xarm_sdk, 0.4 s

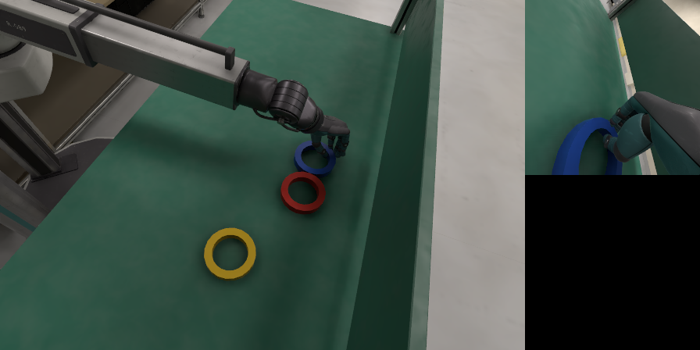R 753 -577 19, 11 -34 -93, 99 15 6, 9, tips 14 37 121, 21 60 122, 4 62 123, -12 57 119, -27 59 108. Camera 365 -909 622, 27 46 -84, 91 -41 7
arm.set_servo_cartesian([753.5, -577.1, 18.9, 176.2, 20.6, 97.5])
arm.set_gripper_position(85)
arm.move_thumb(14.1, 36.9, 121.3)
arm.move_index(21.0, 60.1, 122.3)
arm.move_middle(4.4, 62.3, 123.0)
arm.move_ring(-12.4, 56.7, 119.3)
arm.move_little(-27.5, 58.8, 107.7)

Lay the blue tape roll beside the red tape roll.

arm.set_servo_cartesian([753.4, -577.1, 19.0, 176.2, 20.6, 97.6])
arm.set_gripper_position(113)
arm.move_thumb(14.1, 35.9, 121.3)
arm.move_index(21.1, 62.0, 122.5)
arm.move_middle(4.3, 64.4, 123.2)
arm.move_ring(-12.4, 58.7, 119.3)
arm.move_little(-27.5, 60.8, 107.7)
